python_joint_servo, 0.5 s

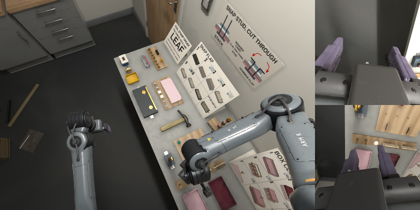R joints 59 31 -116 129 -72 -46 151, 169 -138 268, 0 1 -100, 57 -82 -1, 40. L joints -2 -1 3 102 -2 -100 -1, 420 260 264, 0 0 -100, 0 -100 0, 94. Torso joints 755. Base. Camera 215 -9 1043, 36 -6 -93, -17 -99 0
right.servo_j([1.035, 0.547, -2.021, 2.249, -1.261, -0.809, 2.643])
right.gripper.move(0.040)
left.servo_j([-0.035, -0.009, 0.051, 1.786, -0.041, -1.751, -0.011])
left.gripper.move(0.094)
torso.move(0.755)
base.move(0.000, 0.000, 0.000)

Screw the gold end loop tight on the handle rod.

finish()
